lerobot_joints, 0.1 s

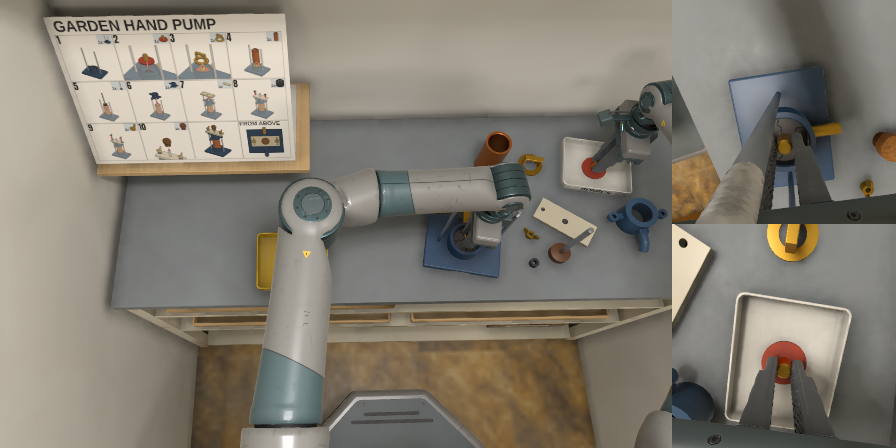R joints 92 40 -110 51 -76 76 -71, 752 -472 833, 0 1 -100, 98 -18 0, 17. L joints 90 -1 -96 85 90 -84 -15, 563 -130 868, 0 0 -100, 98 -19 0, 20. Torso joints 656. Base. Camera 208 165 1916, 35 -1 -94, -2 -100 0
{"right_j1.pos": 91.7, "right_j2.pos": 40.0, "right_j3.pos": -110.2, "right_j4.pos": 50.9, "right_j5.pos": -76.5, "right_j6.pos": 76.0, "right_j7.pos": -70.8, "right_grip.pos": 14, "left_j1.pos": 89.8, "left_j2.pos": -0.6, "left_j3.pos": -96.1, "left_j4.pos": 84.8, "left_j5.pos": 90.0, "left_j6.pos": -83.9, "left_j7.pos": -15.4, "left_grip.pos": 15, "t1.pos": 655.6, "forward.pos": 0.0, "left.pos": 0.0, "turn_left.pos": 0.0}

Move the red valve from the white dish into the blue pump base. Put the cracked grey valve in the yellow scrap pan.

{"right_j1.pos": 91.7, "right_j2.pos": 39.8, "right_j3.pos": -110.4, "right_j4.pos": 50.8, "right_j5.pos": -76.7, "right_j6.pos": 76.0, "right_j7.pos": -70.6, "right_grip.pos": 6, "left_j1.pos": 89.8, "left_j2.pos": -0.7, "left_j3.pos": -96.1, "left_j4.pos": 84.7, "left_j5.pos": 90.1, "left_j6.pos": -84.0, "left_j7.pos": -15.5, "left_grip.pos": 5, "t1.pos": 655.6, "forward.pos": 0.0, "left.pos": 0.0, "turn_left.pos": 0.0}
